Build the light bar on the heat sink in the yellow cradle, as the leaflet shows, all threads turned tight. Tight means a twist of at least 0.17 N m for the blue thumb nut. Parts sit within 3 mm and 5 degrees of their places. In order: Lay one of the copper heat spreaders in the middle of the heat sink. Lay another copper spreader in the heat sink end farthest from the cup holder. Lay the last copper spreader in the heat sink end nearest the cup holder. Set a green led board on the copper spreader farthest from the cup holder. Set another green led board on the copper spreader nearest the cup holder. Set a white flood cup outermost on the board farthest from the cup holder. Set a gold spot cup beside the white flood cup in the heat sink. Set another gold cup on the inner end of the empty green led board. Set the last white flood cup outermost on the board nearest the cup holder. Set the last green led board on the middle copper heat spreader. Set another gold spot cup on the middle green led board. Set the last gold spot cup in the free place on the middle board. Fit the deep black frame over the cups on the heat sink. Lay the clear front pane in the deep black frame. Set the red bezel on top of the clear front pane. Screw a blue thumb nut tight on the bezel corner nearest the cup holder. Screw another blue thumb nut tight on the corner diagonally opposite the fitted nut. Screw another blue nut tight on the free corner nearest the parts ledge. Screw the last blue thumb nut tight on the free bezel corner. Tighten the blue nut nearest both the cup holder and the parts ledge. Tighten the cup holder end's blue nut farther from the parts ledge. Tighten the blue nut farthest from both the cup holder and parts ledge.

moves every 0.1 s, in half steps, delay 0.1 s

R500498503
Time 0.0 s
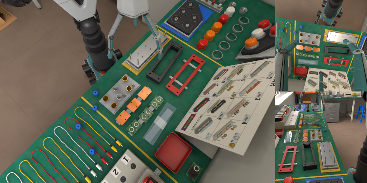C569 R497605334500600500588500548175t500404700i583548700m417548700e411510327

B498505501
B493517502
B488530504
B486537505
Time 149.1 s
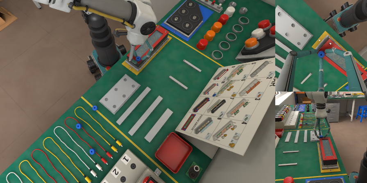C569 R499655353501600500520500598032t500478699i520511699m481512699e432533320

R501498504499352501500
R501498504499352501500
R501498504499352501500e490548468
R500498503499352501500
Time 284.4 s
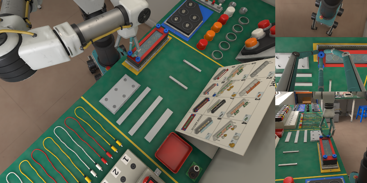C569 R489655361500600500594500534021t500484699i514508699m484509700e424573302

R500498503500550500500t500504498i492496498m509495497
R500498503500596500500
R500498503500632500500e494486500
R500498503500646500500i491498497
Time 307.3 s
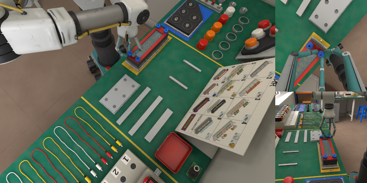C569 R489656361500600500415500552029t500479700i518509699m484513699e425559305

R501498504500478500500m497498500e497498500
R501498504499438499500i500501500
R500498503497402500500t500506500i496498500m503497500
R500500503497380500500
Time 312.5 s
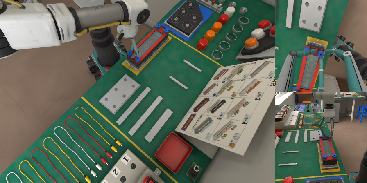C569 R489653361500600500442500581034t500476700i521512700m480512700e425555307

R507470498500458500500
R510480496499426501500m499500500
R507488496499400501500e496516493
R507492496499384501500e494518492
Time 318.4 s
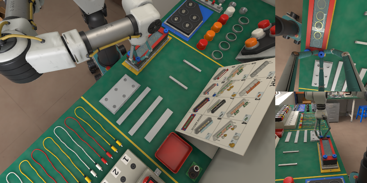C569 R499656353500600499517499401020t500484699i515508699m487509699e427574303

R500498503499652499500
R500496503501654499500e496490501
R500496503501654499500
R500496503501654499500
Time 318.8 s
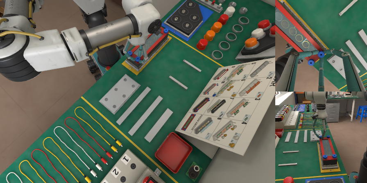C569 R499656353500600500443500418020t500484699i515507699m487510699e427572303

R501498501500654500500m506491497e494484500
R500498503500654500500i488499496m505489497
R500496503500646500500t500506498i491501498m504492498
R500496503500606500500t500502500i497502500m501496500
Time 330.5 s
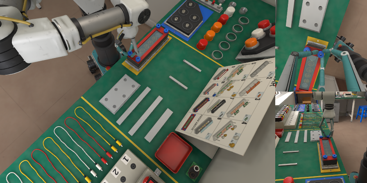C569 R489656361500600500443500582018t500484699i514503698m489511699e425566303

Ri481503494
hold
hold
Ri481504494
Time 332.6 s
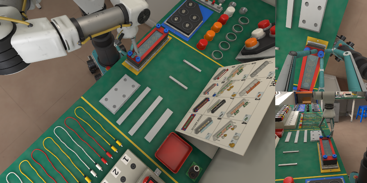C569 R489656361500600500443500582034t500477699i520512700m480512700e425566304

hold
Rt500499500
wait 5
R500500503
hold
hold
R501498501499454501500
R501498501499408501500t500502501i497498500m503498500
R501498501499372501500t500508501i495497500m505497500e494512494
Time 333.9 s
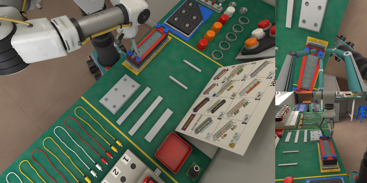C569 R489656361500600500434500575034t500476699i520512700m480512700e425567303

R500500503500368500500t500505500
R500498503500404500500t500506500i495497500m505497500
R500498503500448500500t500504498i496498498m504497498
Rt500510497i491494496m511494496
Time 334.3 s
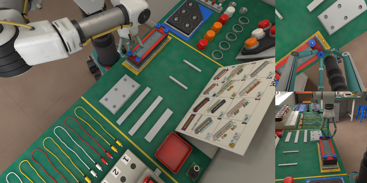C569 R489656361500600500402500518022t500482700i514509700m484509700e425568303

Rt500512496i489493495m514493494
Rm514493495
Rt500511496i490493496m514492495
R500498503500506500500t500512496i489493496
R500498503500518500500m514491494
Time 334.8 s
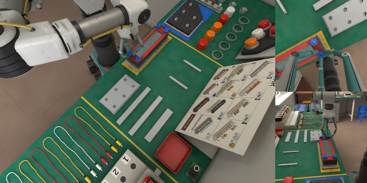C569 R489656361500600500401500514019t500484699i513508698m486509699e425569303

R500498503500528500500i488492496m515491494
R500498503500536500500
R500498503500538500500i487494495m514490494
R500498503500538500500m513488494
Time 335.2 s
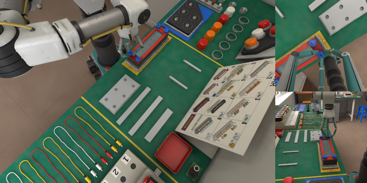C569 R489656361500600500404500529019t500484699i514506699m487510699e425568303

R500498503499538499500t500514495i484495494m514486493
R500498503499538499500t500515495i481495494m515485493
R499496501499538501500i480496493
R499496501500538500500i479497493m513485493
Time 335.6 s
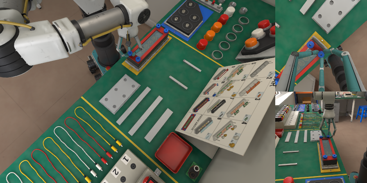C569 R490656362501600499413501549019t500484699i515505699m488510699e425568303

R499498501500538500500m512483493e496490501
R499498501500540500500i478499493
R500496503500532500500i478500493m512480493
R501496504500520500500i479501494m512480493
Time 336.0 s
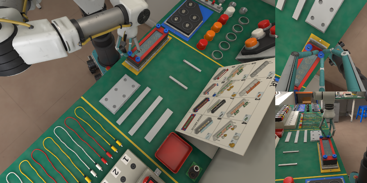C569 R489656361500600499426501567018t500484699i514505698m488512699e425566303

Rm511479493
hold
Ri481500494m510478493
R503498503
Rt500511496i487498496m511488495
Rt500504499i495500499m503494499
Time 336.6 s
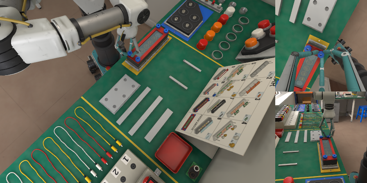C569 R489656361500600499430501571019t500484699i514506698m488512699e425566304

Rt500499500i501500500m499500500
Rt500498500m498500500
Rt500498500i501501500m498500500
Rt500498500m498500500
Rt500496500i502503500m497501500
Ri502503499
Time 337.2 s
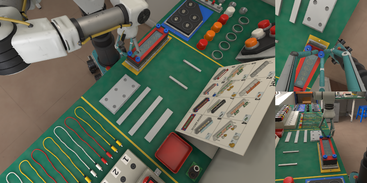C569 R489656361500600500430501571024t500481699i516507699m486513699e425566304

Ri502502500
R500498503t500499500i502501500m498499500
Rt500499500i502501501m497498500
Ri502502501
Rt500499501
Rm499500500
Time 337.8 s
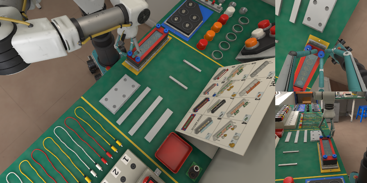C569 R489656361500600500430501571033t500477700i520511699m481512699e425566304

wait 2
R500498503500472500500
R500498503500444500500t500504500i498499500m501498501
R500498503501422501500t500506500i496498500m503497501
R501498504499420501500t500506500
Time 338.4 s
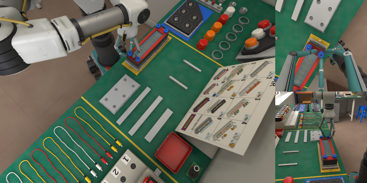C569 R489656361500600500418500557031t500479700i519511699m481511700e424567303

R501498504499442501500t500505500i496498500m505497500
R501498504500468500500t500501499i496497500m505498499
Rt500504498i496498499m505498498
R500498503500498500500t500510497i490494496m510494496
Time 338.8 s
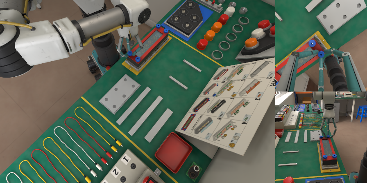C569 R489656362500600500404500529022t500483700i515509700m485508700e425568303

Rt500516495i484491493m517491493
Rt500516495i483490493m518490493
R500496503500506500500i483490493
R500496503500518500500
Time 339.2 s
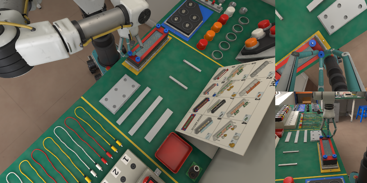C569 R489656361500600500404500529019t500485699i514508699m486508699e425568303

R500496503500530500500
R500498503500536500500
R500498503500538500500
R499496501500538500500i481493493m516488493e496492501
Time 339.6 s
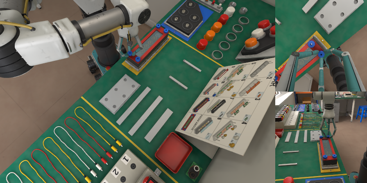C569 R489656362500600500410500544019t500485699i516506699m487509699e425568303

R499496501500538500500
R499496501500538500500i479495492m513486493
R499498501500538500500
R499498501499540501500i477495492m511484494
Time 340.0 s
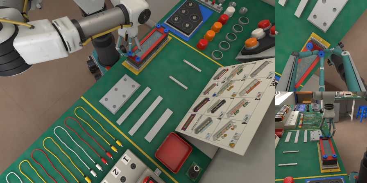C569 R490656362500600500423500564019t500484699i516506699m489510699e425567303

R499496501499540501500
R500496503500538500500i479497493m511482493
R500496503500532500500i480499494m511480493
hold
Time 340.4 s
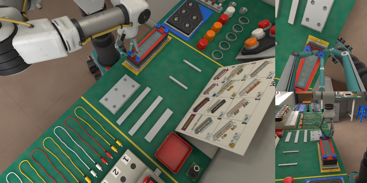C569 R489656361500600500437500578018t500485699i515504698m489512699e425566303

Ri479501494m510478493
Ri479502494m509477493
hold
hold
R501498504i479503494m510477492
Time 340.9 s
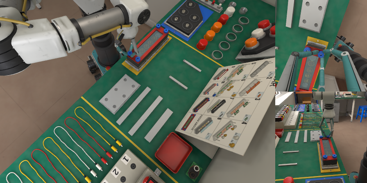C569 R489656361500600500441500581018t500484699i514506699m489512699e425566303

Rt500511497i485501496m511488495
Rt500504499i495500499m503494499
Rt500499500i501500500m499500500
Rt500499500m498500500
Rt500498500i501501500m497500500
Rt500498500i501502500m497500500
Rt500495500i504504500m495502500
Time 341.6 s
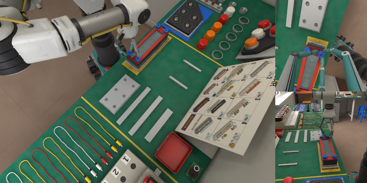C569 R489656362500600500442500581024t500481700i517506699m486513699e425566304

Ri504505500m495500500
Ri503504500m495499500
Rt500499500
hold
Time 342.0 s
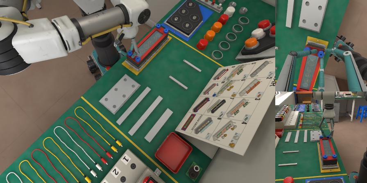C569 R489656362500600500442500581033t500477700i520511699m480512699e425566304

hold
R501480504
R504464507500498500500t500499500i501501501m499500500
R517456522499488499500
R533462540500476500500t500499500m499500500
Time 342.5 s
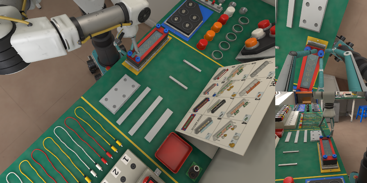C569 R490653362500600500441500581034t500476700i521512699m480512699e425564304

R551476560500464500500m499500500e573488528
R561488573500458500500e588494535
R566494578500454500500
R565496580500454500500
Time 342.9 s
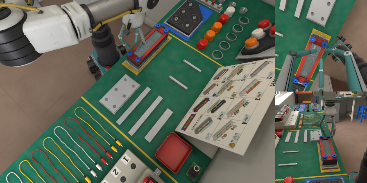C569 R499649373500600500424500565036t500476700i522512700m479512699e439562310

R566496578500454500500
R565498580499454499500
R565498580499454499500
R565498580501454499500
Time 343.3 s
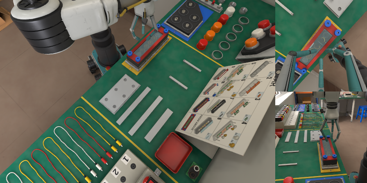C569 R510648386500600499409500542036t500476700i522512700m479512699e455563319

R566496578501456499500
R566498578501458499500
R564498575499460499500
R558500570499464499500
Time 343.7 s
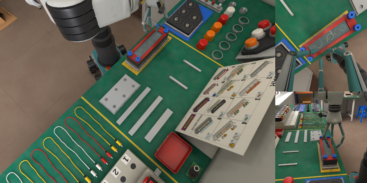C569 R520648397500600500402500521036t500476700i522512700m479512699e468565329

R542504552500468500500
R526506534501474499500
R513508515501484499500
R504508507
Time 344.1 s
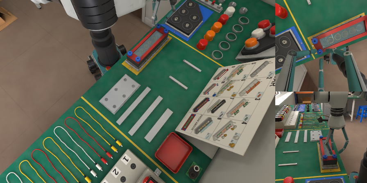C569 R527649405500600500400500503036t500476700i522512700m479512699e474567335

hold
hold
hold
hold
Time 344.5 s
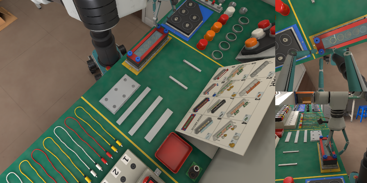C569 R527650406500600500400500501036t500476700i522512700m479512699e474567335

hold
hold
R497498500
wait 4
R499510501
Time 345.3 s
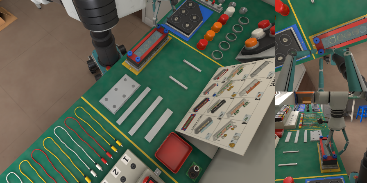C569 R527650405500600500400500501036t500476700i522512700m479512699e474567335

R499522501
R499530501
R499530501
R499520501
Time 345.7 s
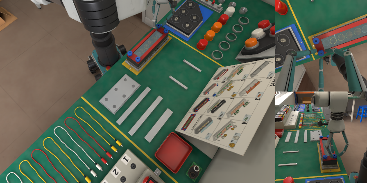C569 R527654405500600500400500501036t500476700i522512700m479512699e474570335

hold
hold
Rt500503500i497498500m502499500
Rt500505500i495497500m507496500
Rt500505500i495497500m508495500
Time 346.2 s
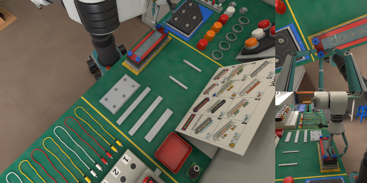C569 R527656405500600500400500501033t500477700i520511700m480512699e474570335

Rt500505500i495497500m504498500
Rt500505500i495498500m503498500
Rt500504499i494497498m505497498
Rt500506497i492496496m509494496
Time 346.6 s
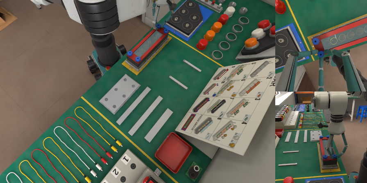C569 R527656405500600500400500501021t500482700i514508700m485509700e474570335

Rt500507497i491495496m511494496
Rt500509497i490494496m512493496
Rt500510497i490494496m513493495
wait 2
R499498501500512500500m512492495
R499498501500526500500
R499498501500538500500
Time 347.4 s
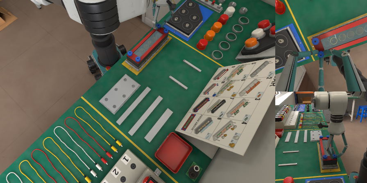C569 R527656405500600500400500507019t500483699i513507699m487508699e474570335

R499498501500540500500
R499498501500540500500
R499496501500540500500i488497496m510490496
R499496501499542499500t500511497i485497495m511488495
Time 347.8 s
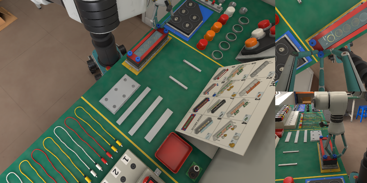C569 R527656405500600500406500533019t500483699i514505699m488510699e474569335

R499496501499542499500t500512496i483497494m512485494
R499498501500542500500t500513496i481496494m514483493
R499498501500542500500i481498494m513482493
R500496500500542500500i480499494m512480493
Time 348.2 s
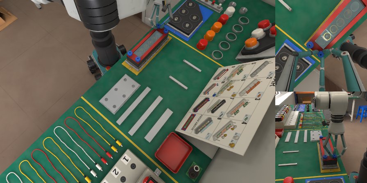C569 R527656405500600500416501554018t500483699i514503698m490512698e474568335

R499496501500542500500i480501494m510479493
R499496501500542500500t500513495i480502494m509477493
R500498503500542500500i481504494m509475492
R501498504500542500500i481506495
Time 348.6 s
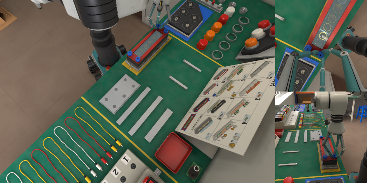C569 R526656405500600500429500571017t500484698i512501698m490514699e474567336

R501496504500540500500t500513496i482508495
R503496503500528500500
Ri485502496
Ri492494497
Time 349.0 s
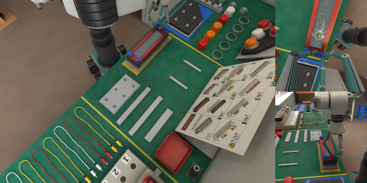C569 R526656406500600500443500582018t500483698i503514696m491513698e474566336

R503498500i497490499
hold
Ri496489498
Rt500508498i498495499m506491497
Rt500501500i499501500m500501500
Rt500499500i500501500m499501500
Rt500498500i501501500m498500500
